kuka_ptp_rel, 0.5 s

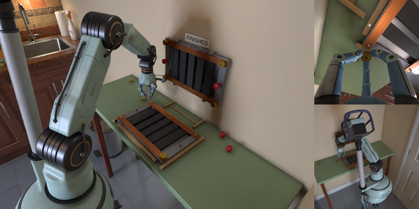R joints -27 27 92 -5 52 -154, 460 236 70, 0 1 -100, -100 -4 0, 20, tips 0 -18 146, 16 8 147, -16 9 147. Torso joints 252. Base. Camera -67 -503 677, 50 63 -59, 78 -63 -2

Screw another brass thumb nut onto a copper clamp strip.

PTP_REL {A1 0.85, A2 -0.02, A3 1.12, A4 -0.03, A5 -1.07, A6 -3.00}
GRIP(5.3)
SET_index({index_x -0.4, index_y 1.6, index_z 0.4})
